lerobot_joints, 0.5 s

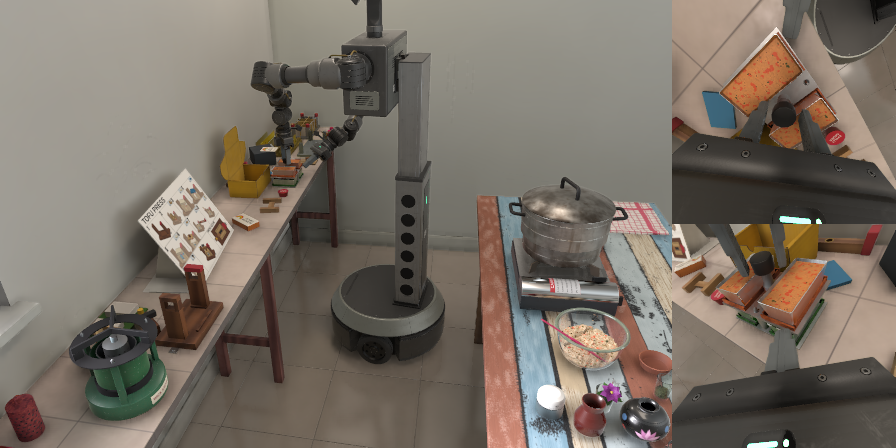R joints 27 38 -92 106 22 -25 -143, 412 -63 853, 59 64 -50, 73 -68 0, 0. L joints 87 -4 -126 85 -54 0 -134, 473 18 904, 0 0 -100, -71 70 0, 44. Torso joints 876. Base. Camera -538 2156 1794, 30 -83 -46, -95 -32 -4
{"right_j1.pos": 26.6, "right_j2.pos": 37.7, "right_j3.pos": -92.4, "right_j4.pos": 106.1, "right_j5.pos": 22.2, "right_j6.pos": -24.7, "right_j7.pos": -142.7, "right_grip.pos": 0, "left_j1.pos": 87.4, "left_j2.pos": -4.4, "left_j3.pos": -126.0, "left_j4.pos": 85.5, "left_j5.pos": -54.2, "left_j6.pos": 0.1, "left_j7.pos": -134.0, "left_grip.pos": 40, "t1.pos": 875.5, "forward.pos": 0.0, "left.pos": 0.0, "turn_left.pos": 0.0}

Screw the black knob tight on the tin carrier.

{"right_j1.pos": 26.6, "right_j2.pos": 37.7, "right_j3.pos": -92.4, "right_j4.pos": 106.1, "right_j5.pos": 22.2, "right_j6.pos": -24.7, "right_j7.pos": -142.7, "right_grip.pos": 1, "left_j1.pos": 80.7, "left_j2.pos": -0.6, "left_j3.pos": -113.6, "left_j4.pos": 83.1, "left_j5.pos": -65.6, "left_j6.pos": -6.4, "left_j7.pos": -75.4, "left_grip.pos": 40, "t1.pos": 875.5, "forward.pos": 0.2, "left.pos": 0.0, "turn_left.pos": 0.0}
